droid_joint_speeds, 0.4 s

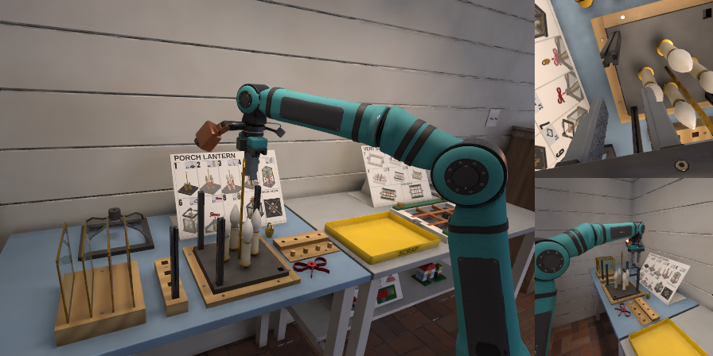R joints -12 13 73 0 93 -63, 770 144 265, 0 0 -100, -96 27 0, 33. Base. Camera 78 728 555, 69 -65 -31, -67 -74 7

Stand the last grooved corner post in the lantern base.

[-0.30, 0.05, -0.14, 0.00, 0.09, 0.30, 0.70, 0.000, 0.000, 0.000]
